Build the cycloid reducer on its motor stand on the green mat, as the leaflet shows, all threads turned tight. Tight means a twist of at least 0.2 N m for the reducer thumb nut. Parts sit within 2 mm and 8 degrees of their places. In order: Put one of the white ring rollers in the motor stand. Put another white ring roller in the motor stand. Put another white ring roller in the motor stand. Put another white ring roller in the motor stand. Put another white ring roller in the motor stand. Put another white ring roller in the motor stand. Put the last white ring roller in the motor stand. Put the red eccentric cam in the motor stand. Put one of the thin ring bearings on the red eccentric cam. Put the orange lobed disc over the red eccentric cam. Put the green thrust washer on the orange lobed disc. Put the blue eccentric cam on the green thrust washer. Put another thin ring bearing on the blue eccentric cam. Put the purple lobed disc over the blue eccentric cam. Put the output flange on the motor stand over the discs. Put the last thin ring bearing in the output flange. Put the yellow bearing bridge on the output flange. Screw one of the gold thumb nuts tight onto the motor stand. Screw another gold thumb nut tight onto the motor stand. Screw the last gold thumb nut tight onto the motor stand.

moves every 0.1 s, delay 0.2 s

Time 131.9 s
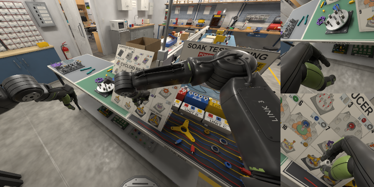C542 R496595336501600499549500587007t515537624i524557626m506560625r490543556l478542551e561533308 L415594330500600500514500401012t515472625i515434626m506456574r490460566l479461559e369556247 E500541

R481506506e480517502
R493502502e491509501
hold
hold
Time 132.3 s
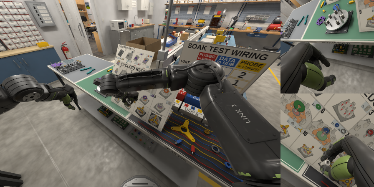C542 R484600340501600499549500587007t515537624i524557626m506560625r490543556l478542551e548540310 L415594330500600500514500401012t515472625i515434626m506456574r490460566l479461559e369556247 E500541

hold
hold
hold
R503499499
hold
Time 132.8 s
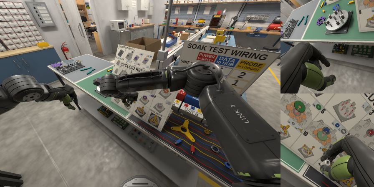C542 R484600340500600500549500587007t515537624i524557626m506560625r490543556l478542551e548541310 L415595330500600500514500401012t515472625i515434626m506456574r490460566l479461560e369556248 E500541

hold
hold
hold
B502505500
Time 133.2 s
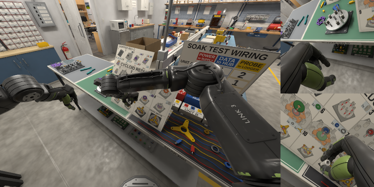C542 R485600340500600500549500587007t515537624i524557626m506560625r490543556l478542551e548541310 L415595330500600500514500401012t515472625i515434626m506456574r490460566l479461559e369556248 E500541

B506512500
B511521500
B515530501
B518537501
B520543500
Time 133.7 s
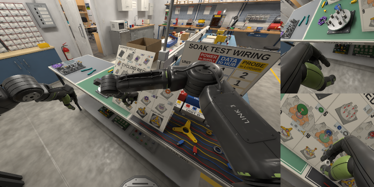C542 R484600341500600500549500587007t515537624i524557626m506560625r490543556l478542551e546541311 L414594330500600500514500401012t515472625i515434626m506456574r490460566l479461559e367556248 E500541

B523548500
B525552501
B526554501
R501499500500501500500 B527555501
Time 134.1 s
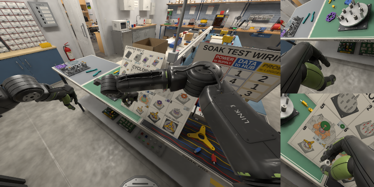C542 R484600341500600500549500587007t515537624i524557626m506560625r490543556l478542551e547541310 L415595330500600500514500401012t515472625i515434626m506456574r490460566l479461559e369556248 E500541

B526554501
B525552501
B524549500
Rm500494497 B522544500
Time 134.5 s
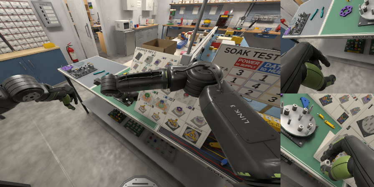C542 R485600340500600500550500587007t515537624i524557626m506560625r490543556l478542551e548541310 L415595330500600500514500401012t515472625i515434626m506456574r490460566l479461559e370556247 E500541

B518538500
B514531501
R503498497 B511523501
B507514500
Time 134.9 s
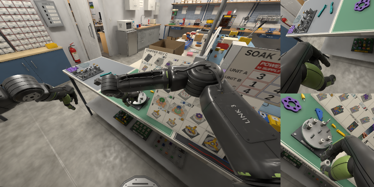C542 R485600340501600499550500587007t515537624i524557626m506560625r490543556l478542551e549541309 L416595329500600500514500401012t515472625i515434626m506456574r490460566l479461560e370556247 E500541

hold
hold
hold
hold
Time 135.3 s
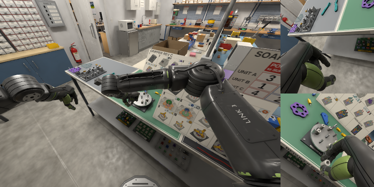C542 R486600340501600500550500587007t515536624i524557626m506559625r490543556l478542551e550541309 L416595329500600500514500401012t515472625i515434626m506456574r490460566l479461559e371556247 E500541

hold
hold
hold
hold
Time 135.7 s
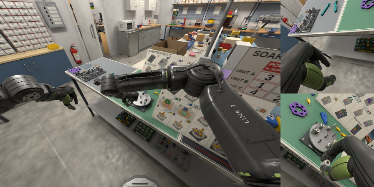C542 R484600340500600500550500587007t515536624i524557626m506559625r490543556l478542551e547541310 L415594330500600500514500401012t515472625i515434626m506456574r490460566l479461559e369556248 E500541

hold
hold
R507501507e504508502
R514503516
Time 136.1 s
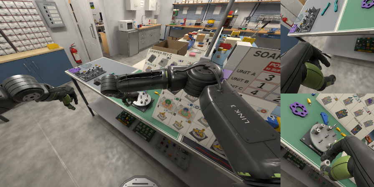C542 R485600340500600500550500587007t515536624i524557626m506559625r490543556l478542551e548541310 L415595330500600500514500401012t515472625i515434626m506456574r490460566l479461560e369556248 E500541

R522506525
R527507531
R530507533t502509497m500495498
R530507533
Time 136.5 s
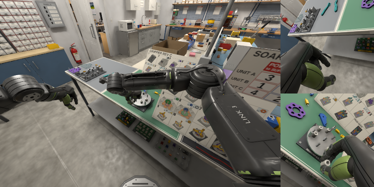C542 R490602347500600499550500587007t515536624i524557626m506559625r490543556l478542551e553544311 L415595330500600500514500401012t515472625i515434626m506456574r490460566l479461559e369556248 E500541

R529507534
R529507534
R527507530
R523506526
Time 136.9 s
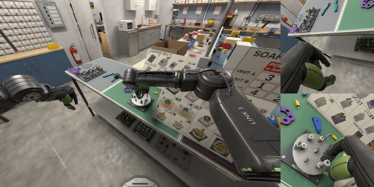C542 R502605362500600499550501587007t516536624i524557626m507559625r490543556l478542551e561547311 L415595330500600500514500401012t515472625i515434626m506456574r490460566l479461559e369556247 E500541

R518504520
R512502513
R507500506
hold
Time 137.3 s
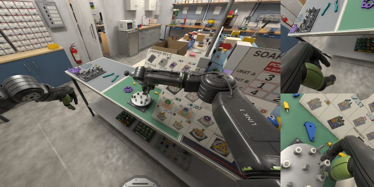C542 R512608374500600499550501587007t516536624i524557626m507559625r490543556l478542551e564551311 L415595330500600500514500401012t515472625i515434626m506456574r490460566l479461559e369556247 E500541

hold
hold
R500500499
R500502498
R500503498 L501499499
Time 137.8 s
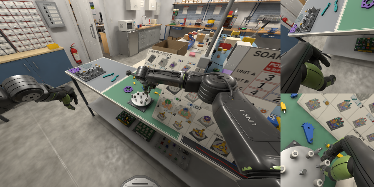C542 R513609376500600500550500587007t516536624i524557626m507559625r490543556l478542551e565551311 L415595330500600500514500401012t515472625i515434626m506456574r490460566l479461559e369556247 E500541

R502502499
R502501499
R503501499
R502502499
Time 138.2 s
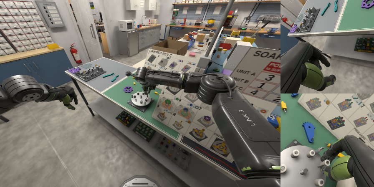C542 R513610376500600500550500587007t516536624i524557626m507559625r490543556l478542551e565552311 L415595330500600500514500401012t515472625i515434626m506456574r490460566l479461560e369556247 E500541

hold
R501502499t500509497
R500504499
R500504499
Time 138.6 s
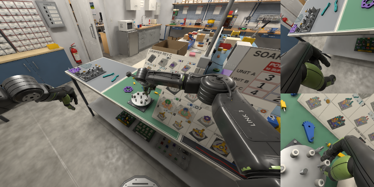C542 R513611376500600500550500587007t516536624i524557626m507559625r490543556l478542551e565552311 L415595330500600500514500401012t515472625i515434626m506456574r490460566l479461559e369556247 E500541

R501503499
hold
R501500499
hold
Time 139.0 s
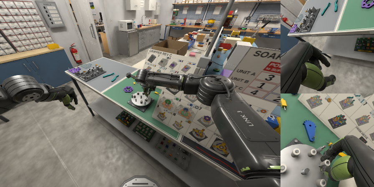C542 R513613376500600500550500587007t515536624i524557626m507559625r490543556l478542551e565554311 L415595330500600500514500401012t515472625i515434626m506456574r490460566l479461559e369556247 E500541

hold
R501503498
R501507498
R501508499
R501507499
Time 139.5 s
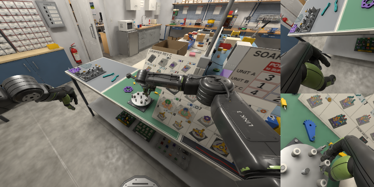C542 R513614376500600500550500587007t515536624i524557626m507559625r490543556l478542551e565554311 L415595330500600500514500401012t515472625i515434626m506456574r490460566l479461559e369556247 E500541

hold
hold
hold
Rt501507499i499496499m499497499
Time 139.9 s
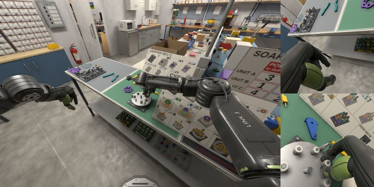C542 R513617376500600500550500587007t515536624i524557625m507559625r490543556l478542551e565556311 L415595330500600500514500401012t515472625i515434626m506456574r490460566l479461559e369556247 E500541

Rt500502500i500499500m500499500
Rt500499500i500501500m500501500
R501500499t500497500i500503500m501503500
Rt500495500i500505500m500505500
Rt500496500m500504500
Ri500504500m500502500r500499501l500499501
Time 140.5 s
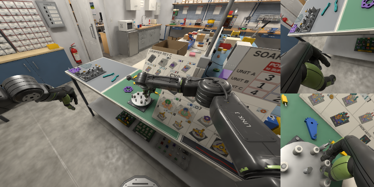C542 R513617376500600500550500587010t515534625i524558626m506561625r490543556l478542551e565556312 L415595330500600500514500401012t515472625i515434626m506456574r490460566l479461559e369556247 E500541

Rm500499500r500499502
R501496499r500498506l501498505
R501485499r500499504l501499504
R501472499r500497505l501498504e501485499
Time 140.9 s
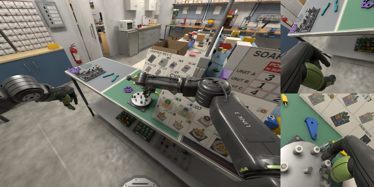C542 R513617376500600500550500587018t515531625i524563626m507564625r490542557l478541551e564556311 L415595330500600500514500401012t515472625i515434626m506456574r490460566l479461559e369556247 E500541

R501460499r500498504l500499505e499477499
R501451499e498473498
R501446499
R502446500r500501501
